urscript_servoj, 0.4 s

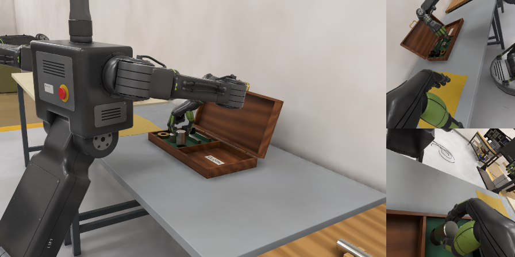R joints 79 19 -87 74 117 -81 -84, 438 -9 82, -1 0 -100, -71 70 0, 30, tips 15 24 124, 24 67 125, 5 71 126, -11 43 56, -22 42 51. L joints 83 120 -82 106 130 -81 -76, 224 493 192, 0 -1 -100, -50 87 -1, 96, tips 15 12 123, 21 -106 124, 4 -106 125, -13 -107 122, -28 -104 102. Torso joints 453. Base. Camera -559 -951 522, 72 63 -29, 67 -74 4
servoj([1.3710, 0.3298, -1.5232, 1.2987, 2.0401, -1.4134, -1.4711]) # right
rq_move(175) # right
set_thumb([0.015, 0.024, 0.124]) # right
set_index([0.024, 0.067, 0.125]) # right
set_middle([0.005, 0.071, 0.126]) # right
set_ring([-0.011, 0.043, 0.056]) # right
set_little([-0.022, 0.042, 0.051]) # right
servoj([1.4525, 2.0859, -1.4267, 1.8529, 2.2694, -1.4144, -1.3228]) # left
rq_move(0) # left
set_thumb([0.015, 0.012, 0.123]) # left
set_index([0.021, -0.106, 0.124]) # left
set_middle([0.004, -0.106, 0.125]) # left
set_ring([-0.013, -0.107, 0.122]) # left
set_little([-0.028, -0.104, 0.102]) # left
set_torso([0.453])
set_base([0.000, 0.000, 0.0000])

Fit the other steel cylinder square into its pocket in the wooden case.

servoj([1.3626, 0.3306, -1.5248, 1.3013, 2.0317, -1.4031, -1.4736]) # right
rq_move(213) # right
set_thumb([0.019, 0.063, 0.108]) # right
set_index([0.021, 0.048, 0.118]) # right
set_middle([0.005, 0.049, 0.117]) # right
set_little([-0.021, 0.041, 0.051]) # right
servoj([1.4527, 2.0849, -1.4294, 1.8502, 2.2697, -1.4137, -1.3255]) # left
set_base([0.000, 0.000, 0.0001])
